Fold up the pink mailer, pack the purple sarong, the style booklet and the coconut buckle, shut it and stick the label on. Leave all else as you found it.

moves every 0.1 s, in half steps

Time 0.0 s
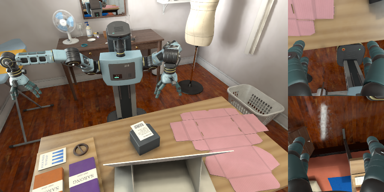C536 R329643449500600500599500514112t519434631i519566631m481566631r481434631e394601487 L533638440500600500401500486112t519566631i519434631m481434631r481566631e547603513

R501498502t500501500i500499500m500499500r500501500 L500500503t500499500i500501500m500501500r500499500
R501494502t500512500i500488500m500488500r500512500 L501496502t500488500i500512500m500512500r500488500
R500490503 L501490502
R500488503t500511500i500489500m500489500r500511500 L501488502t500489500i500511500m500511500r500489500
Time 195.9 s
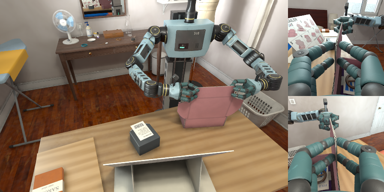C536 R563620415599507493492504400000t519491628i519506627m481507628r481492628e485620493 L609620418402508481480496598006t519511629i519489628m481490628r481509628e679618504

Rt500514493m500478486 Lr500501503
Ri500480488m500478486r500522487 Lt500500502i500499503m500499503r500506503
Lt500497501i500502502m500502502
Lt500495500m500504500
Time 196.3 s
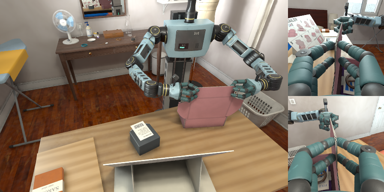C536 R563620415599507493492504400000t519492628i519506627m481506628r481493627e485620493 L609620418402508481480496598005t519510631i519489631m481490631r481513631e679618504

Lt500495500i500505500m500505500
Lt500500499i500506500m500505500r500501500
R499500506492500499500 L498500507492500499500t500495498i500508497m500508497r500491497
R499502514477500498500 L497502515477500498500t500487493i500518489m500519489r500479490
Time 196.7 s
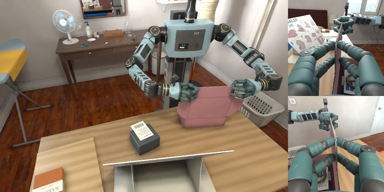C536 R563620416599507493493502400000t519492628i519506627m481506628r481493628e485620493 L609620418402507481480498598000t519509631i519493631m481493631r481511630e679619504

R498502523462500498500 L498504523465500498500t500479488i500527481m500528480r500470482
R499504527455500498500 L499504527456500497500t500478487i500528480m500528480r500474483
R497506528452502498500 L500506528452500498500t500479488r500475485
R499506527451500496500 L500506528452500498500m500527481
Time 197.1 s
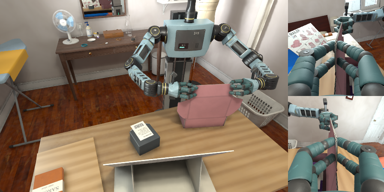C536 R563620420600504491492478403000t519493628i519506627m481506627r481493628e483624496 L609620422402504479480522595000t519507630i519494630m481495630r481508629e680622508

R497508525451500496500 L500508526452500498500t500480489
R499508524451500496500t500511494i500479487m500478486r500523486 L500508526451500496500
R498510520449500498500e500520518 L501510520451500496500
R498510517448500496500e503520516 L501510517451500496500
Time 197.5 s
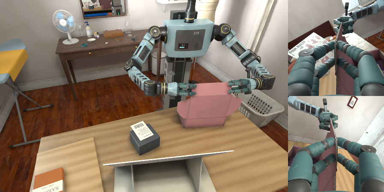C536 R563621423600499491492453412000t519493628i519506627m481506627r481493628e482628500 L608621426402500478481548586000t519507630i519494630m481495630r481508629e680626512

R499512514448500496500 L501510514451500496500
R499512514451500496500 L500512513451500496500
R499512511451500496500 L500512513451500496500e491516508
R499512511449500498500 L502512512452502498500
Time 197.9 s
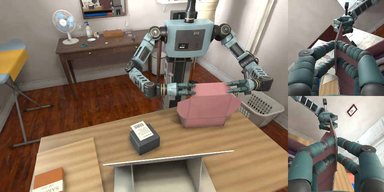C536 R563623425600495491490430429000t519493628i519506627m481506627r481493628e483631502 L608623428402496479482570569000t519507630i519494630m481495630r481508629e679630514

R499512511449500498500 L502512512452502498500
R499512511449500498500 L500512510452500498500
R499514508449500495500 L500512510451500496500
R499514508449500495500 L502512509451500496500
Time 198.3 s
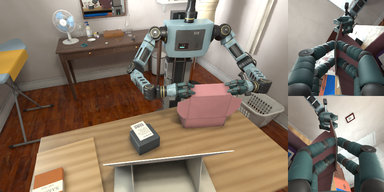C536 R562625427599491493489413451000t519493628i519506627m481506627r481493628e486634504 L608625430402492481484587547000t519507630i519494630m481495630r481508629e677633515

R499514508449500495500 L502512509451500496500
R499512508449500498500 L501512507450500499500
R498512507449500498500i500478486e516508497 L501512507450500499500
R498512507449500498500t500511495r500523485 L501512507452500498500
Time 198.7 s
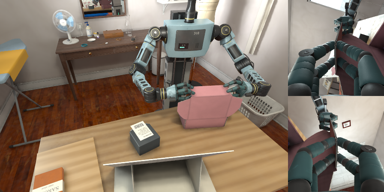C536 R563627428599488496488403477000t519493628i519507627m481506627r481493628e489637505 L608627431402488484485597521000t519507630i519494630m481495630r481508629e673636516

R498512507451500496500 L501512507452500498500e485506491
R498512507451500496500 L501512507451500496500
R498510504459500497500r500524485 L501510504459500497500
R498506504472500497500
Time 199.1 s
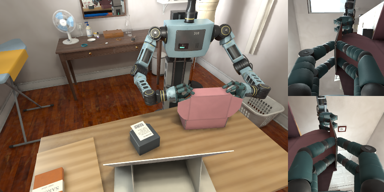C536 R562629429599486500486401502000t519493628i519506627m481506627r481492628e492638504 L608629431402486487486599495000t519507630i519494630m481495630r481508629e671637515

hold
hold
R498498501506500501500 L501496504506500501500
R500494500521500501500 L501492502521500501500
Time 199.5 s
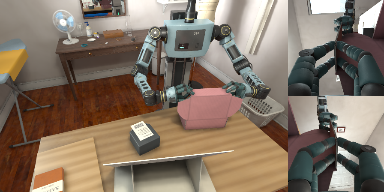C536 R562629428599486500486401504000t519493628i519507627m481506627r481492628e492638504 L608629431402486488487599494000t519507630i519494630m481495630r481508629e671637515

R499490498535500502500 L502488499535500502500
R499488498542500502500 L502486499544500503500
R499486498545500502500 L502486499547500503500
R499486498545500502500e480486498 L502486499547500503500
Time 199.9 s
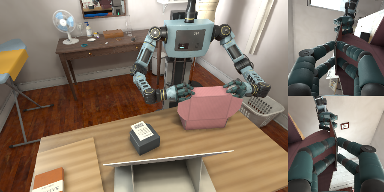C536 R563627428599487496487403480000t519493628i519506627m481506627r481492628e490638504 L608627431402488484485597518000t519507630i519494630m481495630r481508629e673636515

R499486498547500503500 L500486497547500503500
R497488497547500503500 L500486497547500503500
R499488496547500503500 L502486496548500505500
R498488494545500502500 L501488494549500504500e518480493
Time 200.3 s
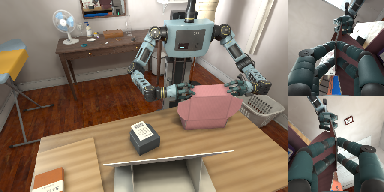C536 R563625427599491494489411455000t519493628i519506627m481506628r481493628e487635504 L608625430402491481483589543000t519507630i519494630m481495630r481508629e675634515

R499488493545500502500 L502488493548500502500
R498490491545500502500 L501488492548500502500
R498490491547500503500 L502488490547500503500
R498490491548500502500 L502490490547500503500
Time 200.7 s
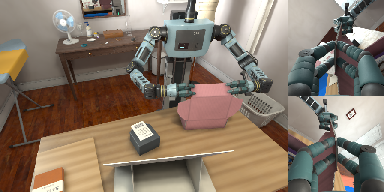C536 R563623425599494492490426433000t519493628i519506627m481506628r481493628e485633503 L608623428402494480482574565000t519507630i519494630m481494630r481507629e678631514

R499492493540500501500t500505498i500488494m500488494r500512494 L502492493539500504500t500490496i500515492m500516492r500487494
Rt500501500i500501500m500499500r500499500 L502494496527500501500t500499500i500499500m500501500r500501500
R499498498511500501500t500498500i500502500m500502500r500498500 Lt500502500i500498500m500498500r500502500
R498500501t500496500i500504500m500503500r500496500 Lt500504500i500496500m500496500r500504500
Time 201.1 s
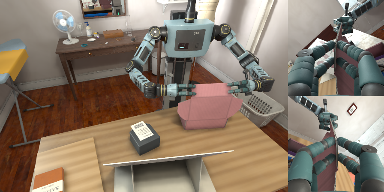C536 R563623424600496491491436424001t519491629i519509628m481509629r481491628e484631502 L609623427402497479482564575001t519509631i519491631m481491631r481509629e679629513

Rt500489501i500510501m500510500r500489501 Lt500511500i500489500m500489500r500512501
Rt500488501i500513502m500514501r500488502 Lt500516500i500485500m500484499r500514501
Rt500490502m500514502r500490503 Lt500511500i500488500m500487499r500511501
Ri500507502m500507502r500493502 Li500493500m500493500r500506501
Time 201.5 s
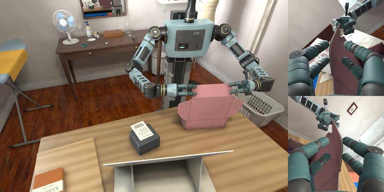C536 R562623424600496491491436423025t519479630i519520630m481522630r481480630e484631502 L609623427402497479482563575028t519523631i519479631m481478630r481521630e679629513

hold
hold
R484498503t500499500 L515500506
R457498507 L541500513
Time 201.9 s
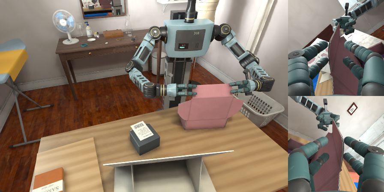C536 R561623424600496491491436423029t519477631i519523631m481523631r481478631e484631502 L610623427402497479482563575030t519523631i519477631m481477631r481522631e679629514

R438498506503500503500t500500501m500499500e470484511 L561498515502500496500t500499500i500503499m500503499r500497499
R434498505506500511500t500501500 L564496512505500491500t500495499i500509498m500509498r500491498
R448496499511500520500 L552494504513500481500t500499500i500503500m500503500r500497500
R464494493518500529500 L536494497520500474500t500495499i500508498m500508498r500492498
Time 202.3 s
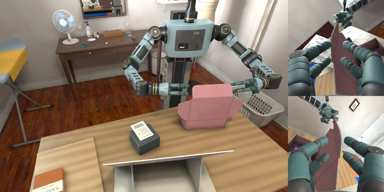C536 R552623424600503491495439421028t519478631i519523631m481522631r481478631e478627504 L619623428402504479486561578022t519520630i519482630m481482630r481517630e684626516

R477492491522500536500 L523492494526500466500t500502501i500496501m500496501r500505501
R483492488524500539500 L519490492529500463500r500505501e520440474
R486490489524500542500 L518490490528500462500
R486490489524500542500 L517490489528500462500
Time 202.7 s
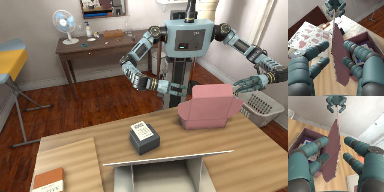C536 R549622422596526493507451413028t519478631i519523631m481522631r481478631e475619500 L623622427405527482497549587026t519522631i519479631m481479631r481521631e687617513

R487490487524500542500 L514492489528500462500
R487492487524500542500 L512492490530500460500
R490494488524500542500 L512494490530500460500
R490494488524500542500 L511494488530500460500
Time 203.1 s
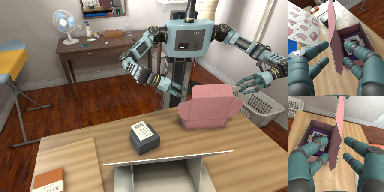C536 R546622420587549499517466407028t519478631i519523631m481522631r481478631e477611494 L625622425414549489507534594027t519522631i519479631m481478631r481522631e686609507

R493496488524502542500 L508496488528498462500
R496498488523504544500 L507496489528496462500
R496500488520506543500 L504500489527494460500
R498502488520508543500 L504502489526490459500
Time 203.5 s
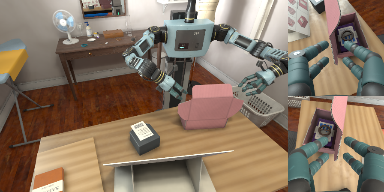C536 R545622417573568505522484404028t519478631i519523631m481522631r481478631e482603487 L627622422427568497510516598027t519522631i519479631m481478631r481522631e682602499

R501504489517510543500 L501506489523488458500
R504506489517512543500 L498508488523488458500
R507510489517514543500 L494510489523488458500
R507510489518514545500 L494510489523488458500
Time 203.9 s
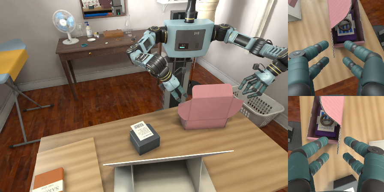C536 R545624415555583509517499402028t519478631i519523631m481522631r481478631e489597482 L627624420444583503506500600027t519522631i519479631m481478631r481522631e675596493

R507512489518512545500 L493512488521488460500
R507512489518512545500 L493512488521488460500
R506510492513510535500 L494510492518490465500
R505506496506506523500
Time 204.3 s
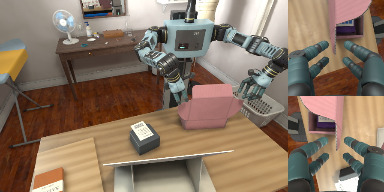C536 R546627413536592515510512401028t519478631i519523631m481522631r481478631e501591477 L626626418463592511498488599027t519522631i519479631m481478631r481522631e664590487

R501502502502504512500 L498500501504496489500
R501498504
hold
hold
hold
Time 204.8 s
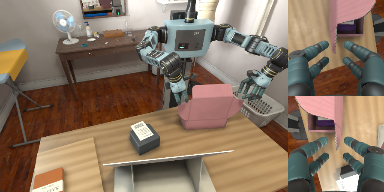C536 R546627413533593515508513401028t519478631i519523631m481522631r481478631e503590477 L626627418465593511496487599027t519522631i519479631m481478631r481522631e662589486

hold
R501500504
R504500505 L499498506
hold
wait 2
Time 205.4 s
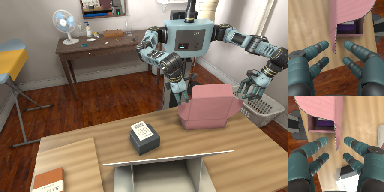C536 R547627413533593515508513401028t519478631i519523631m481522631r481478631e503590476 L626626418465593511497487599027t519522631i519479631m481478631r481522631e663589486

hold
R509528498497500500500t500504500i500496500m500495500r500504500 L489528496497500500500t500495500i500504500m500504500r500496500
R521554494494500499500e512518498 L480554491494500499500
R526570497494500499500t500504500i500496500r500504500 L474570493t500495500m500504500r500496500e489528499
R524562501t500503500i500496500m500497500r500504500 L476562499t500499500i500501500m500501500r500499500e493522498
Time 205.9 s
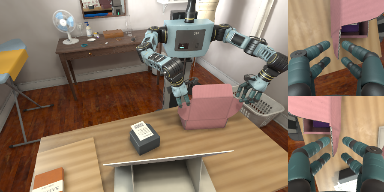C536 R549634412533593513508511401021t519482631i519519631m481518631r481481631e504592476 L624633417465593509497489599019t519517631i519482631m481481631r481519631e661592486

R515542506t500505499i500492498m500492498r500507498 L484542505497500500500t500495498i500508498m500508498r500492498
Rt500501500i500498500m500499500r500502500 Lt500499500i500502500m500502500r500498500
Rt500505498i500492497m500491497r500508497 Lt500495498i500506498m500507498r500494498
Rt500510496i500486494m500485494r500514494 L500500503t500498501i500502501m500502501r500498501
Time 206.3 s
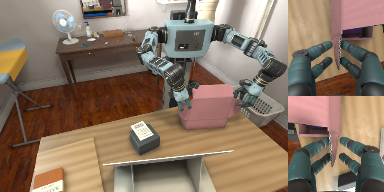C536 R551639412534593512508510401013t519485630i519514630m481514630r481485630e503595477 L622639417466594508497490599013t519515630i519486630m481485630r481515630e662594486

Rt500516493i500477489m500476488r500523489 Lt500497501m500503501
Rt500518492i500475486m500475485r500526486 Lt500498501i500502501m500502501r500498501
Rt500514493i500480489r500523487 Lt500496501i500503501m500503501r500497501
Ri500481489 Lt500495500i500504500m500504500r500496500
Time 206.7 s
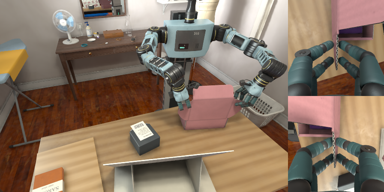C536 R551639412534593512508510401000t519492628i519505627m481506628r481493628e503595477 L622639417465593508497490599006t519511631i519489631m481489631r481512631e662594486

Lt500495500i500504500m500505500r500496500
Lt500495500i500505500m500505500r500495500
Lt500499500m500501500r500495500
Lt500498499i500501499m500502499r500499499
Lt500490494i500513493m500514492r500487493
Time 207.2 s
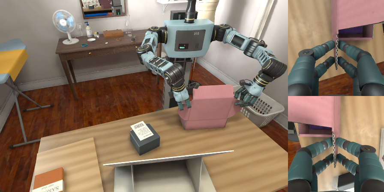C536 R551639412534593512508510401000t519492628i519505627m481506628r481493628e503595477 L622639417465593508497490599000t519508632i519491632m481491632r481508632e662594486

Lt500482490i500525485m500526485r500477486
Lt500478487i500531479m500532479r500470480
R499498506500502500500 L499498506500498500500i500530480r500471481
R500498510502516499500 L499496511501484502500
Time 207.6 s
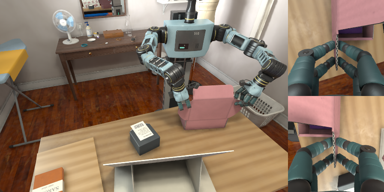C536 R551639412534593512508510401000t519492628i519505627m481506628r481493628e503595477 L622639417465593508496490599000t519506631i519493630m481494630r481506630e662594486

R501498517504530499500 L497496515504470502500m500529481
R502498522506542498500 L496498521507458502500
R502498524506546498500 L495498522507452502500
R503498523506548498500 L493498523507450502500
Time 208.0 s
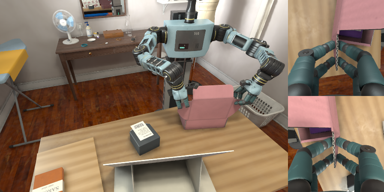C536 R551639414536593507488512401000t519492628i519505627m481506628r481493628e497597479 L622639419464593503477487596000t519506631i519493630m481493630r481506630e668596489

R503498523506550498500 L492498522505450503500
R506498523509550495500 L492498522507452505500
R508498522511548494500 L492498519509452508500
R510498518511548491500e476504512 L491498518510452510500
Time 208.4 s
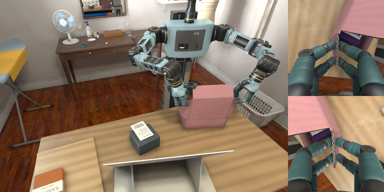C536 R552639418538592501462517409000t519492628i519505627m481506628r481493628e490599482 L621639422462593496451484586000t519506631i519493630m481493630r481506630e674598493

R510500515512548490500 L490498516510452512500
R510500515513548487500 L489498514511454514500
R511500517513546487500 L487500513511454514500
R510500515513546487500 L486500514510454515500
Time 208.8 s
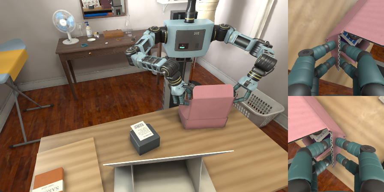C536 R553639420543590496440525424000t519492628i519505627m481506627r481493628e486600484 L619639424459591491431475568000t519506631i519493630m481494630r481507630e678599496

R511500514511546486500 L486500514510452515500
R513500516507546487500 L486500514505452516500
R515500516501548486500 L486500514501452514500e527502524
R515502516499548486500 L483500514496454514500
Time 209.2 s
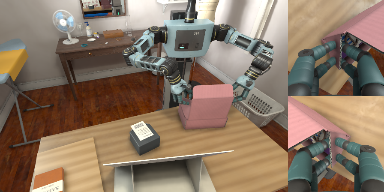C536 R555639422546588488424533444000t519492628i519505627m481505627r481492628e482602487 L617639426456588483418467546000t519507631i519494630m481494630r481507631e682600500

R515502516497548487500m500479488r500523485 L483502514496454514500
R515502516497548487500 L483502514496454514500i500528481m500528482r500470479
R515502516496546485500 L483502514496452514500
R515504516494546487500 L483502514493454513500
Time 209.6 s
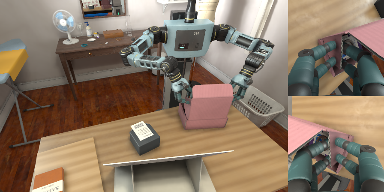C536 R557639423547584473414537466000t519491628i519505627m481505627r481492628e477604491 L614639427457585469410463524000t519507631i519494630m481494630r481507631e686601504

R514506520491540486500e478504520 L484506518489458512500
R510512528478528489500 L489512527476472509500
R505520537465514492500 L492520538464486503500
R501526546455506493500i500483490m500480488r500524484 L495526545454496501500i500527483
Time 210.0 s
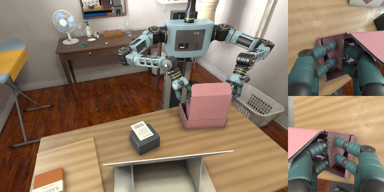C536 R559641427545578457411540479000t519491629i519504626m481505627r481492628e472605496 L612641430461578452409461511000t519507631i519494629m481494630r481507631e691602509

R499530547452500495500 L495528545450500499500
R500534544451498496500 L497532544450502499500
R498538542449496498500 L496536539450504499500
R499540540449496498500e479556563 L496538539450504499500e512554562
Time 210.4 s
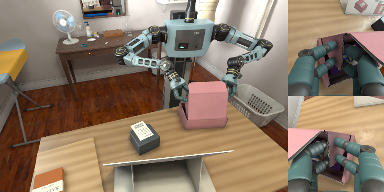C536 R558645434547562437412535469000t519491629i519504626m481505627r481492628e466609505 L612645437462562432408466521000t519507631i519494629m481494630r481508631e696607519

R499542537449496498500e488570571 L496540537449504498500e506568567
R498544533449496498500e499582578 L497542534451504496500e497580572
R498546530450496499500t500515492i500484491m500481489r500525483e510590585 L496544529449504495500m500527483r500469478e485588579
R499550527450496499500e520596594 L494546528449506495500e471604594
